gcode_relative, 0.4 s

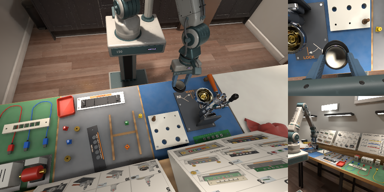R 495 188 192, 16 0 -99, 2 -100 1, 49. Base. Camera 826 -71 707, -48 14 -87, 18 98 6

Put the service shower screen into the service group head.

G91 G1 X23.8 Y87.5 Z-11.2 A-0.2 B-0.1 C0.4 S48.5
